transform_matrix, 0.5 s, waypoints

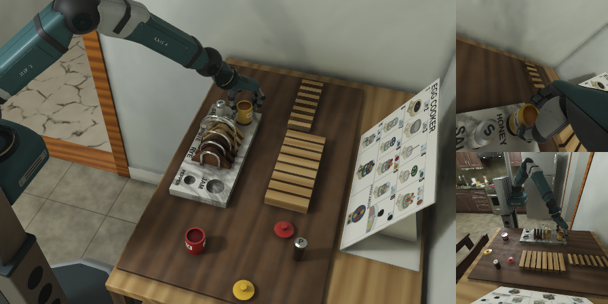R 515 -504 91, 0 0 -100, 65 -76 0, 42, tips 15 17 124, 22 74 125, 4 74 125. Base. Camera -528 -807 1066, 64 22 -73, 32 -95 0
matrix: 0.758 0.652 0.004 0.515 0.652 -0.758 -0.002 -0.504 0.002 0.004 -1.000 0.091; gripper: 0.042; thumb: 0.015 0.017 0.124; index: 0.022 0.074 0.125; middle: 0.004 0.074 0.125
base: 0.000 0.000 0.000

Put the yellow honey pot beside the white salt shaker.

matrix: 0.757 0.653 0.005 0.515 0.653 -0.757 -0.002 -0.504 0.003 0.005 -1.000 0.086; gripper: 0.027; thumb: 0.016 0.025 0.124; index: 0.021 0.070 0.124; middle: 0.004 0.070 0.125
